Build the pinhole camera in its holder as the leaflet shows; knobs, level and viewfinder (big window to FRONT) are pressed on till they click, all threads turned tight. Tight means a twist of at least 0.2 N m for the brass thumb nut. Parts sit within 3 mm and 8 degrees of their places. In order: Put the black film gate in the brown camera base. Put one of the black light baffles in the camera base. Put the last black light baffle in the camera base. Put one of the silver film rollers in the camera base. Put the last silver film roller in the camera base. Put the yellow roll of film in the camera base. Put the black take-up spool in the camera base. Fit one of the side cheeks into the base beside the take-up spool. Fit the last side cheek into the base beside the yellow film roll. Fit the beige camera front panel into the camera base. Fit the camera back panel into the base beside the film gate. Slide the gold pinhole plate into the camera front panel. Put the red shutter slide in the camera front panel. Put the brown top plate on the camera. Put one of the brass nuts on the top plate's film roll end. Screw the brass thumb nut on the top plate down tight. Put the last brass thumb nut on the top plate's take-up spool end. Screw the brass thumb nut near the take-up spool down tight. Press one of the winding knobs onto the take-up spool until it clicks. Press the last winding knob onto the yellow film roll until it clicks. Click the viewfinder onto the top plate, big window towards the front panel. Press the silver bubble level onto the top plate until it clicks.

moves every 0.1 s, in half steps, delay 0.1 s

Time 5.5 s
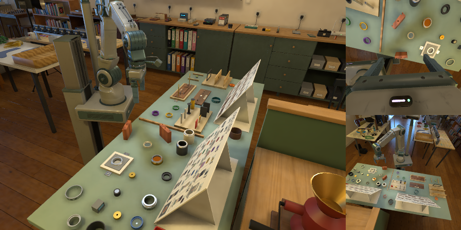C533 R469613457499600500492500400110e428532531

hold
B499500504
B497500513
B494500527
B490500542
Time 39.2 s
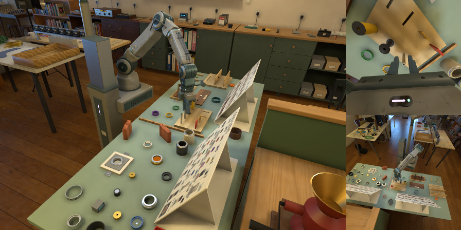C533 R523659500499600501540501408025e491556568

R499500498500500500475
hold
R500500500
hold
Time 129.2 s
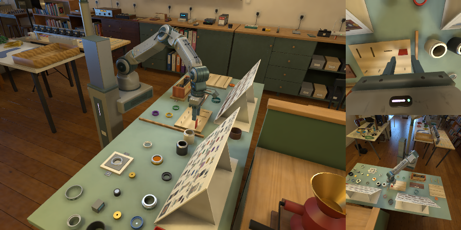C533 R535654479499600500458500409042e498571554

hold
hold
hold
R500516500
R500532500
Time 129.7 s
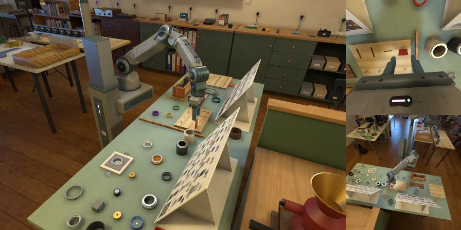C533 R535654479500600500458500409042e498571555

R501542502
R498536501
R498520501
R500506500
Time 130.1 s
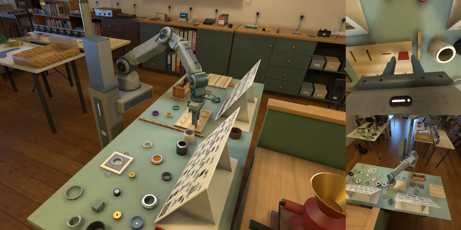C533 R535662479499600500458500409042e500573554

hold
R500500500500500500460
R500500500500500500460
R500500500500500500471
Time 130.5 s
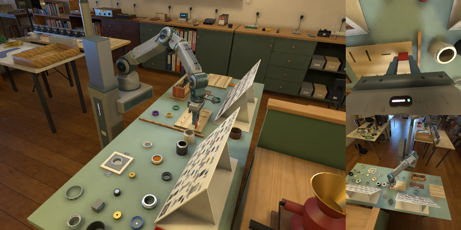C533 R535662479499600500458500409029e500574554

hold
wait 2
R499474503
R499448509
R494430532e485460537
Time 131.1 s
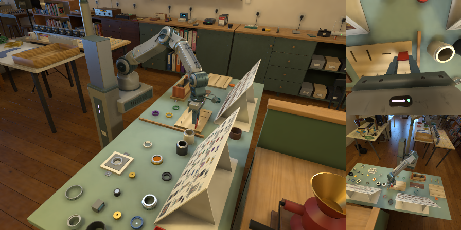C533 R535659479499600500458500409029e500573554

R489432559e482446557
R484442582e475436574
R480456596
R479472605
